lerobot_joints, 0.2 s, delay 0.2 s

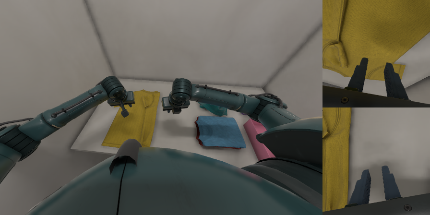R joints 52 42 -65 124 45 -97 74, 425 -155 893, 35 -3 -94, -9 -100 0, 22. L joints 61 25 -72 98 44 -88 61, 522 71 883, 39 -2 -92, 7 100 1, 30. Torso joints 399. Base. Head -14 50. Camera 104 -19 1322, 62 -16 -77, -24 -97 0
{"right_j1.pos": 51.9, "right_j2.pos": 42.4, "right_j3.pos": -65.1, "right_j4.pos": 123.6, "right_j5.pos": 45.1, "right_j6.pos": -97.0, "right_j7.pos": 74.3, "right_grip.pos": 20, "left_j1.pos": 61.1, "left_j2.pos": 24.8, "left_j3.pos": -71.6, "left_j4.pos": 97.7, "left_j5.pos": 44.0, "left_j6.pos": -87.7, "left_j7.pos": 61.4, "left_grip.pos": 27, "t1.pos": 398.9, "forward.pos": 0.0, "left.pos": 0.0, "turn_left.pos": 0.0, "pan.pos": -14.1, "tilt.pos": 50.0}

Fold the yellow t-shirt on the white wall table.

{"right_j1.pos": 50.4, "right_j2.pos": 39.3, "right_j3.pos": -66.7, "right_j4.pos": 128.9, "right_j5.pos": 44.3, "right_j6.pos": -102.6, "right_j7.pos": 80.5, "right_grip.pos": 22, "left_j1.pos": 62.5, "left_j2.pos": 24.6, "left_j3.pos": -71.7, "left_j4.pos": 85.5, "left_j5.pos": 40.2, "left_j6.pos": -79.4, "left_j7.pos": 59.8, "left_grip.pos": 25, "t1.pos": 399.4, "forward.pos": -0.1, "left.pos": -0.1, "turn_left.pos": 0.0, "pan.pos": -14.1, "tilt.pos": 50.0}
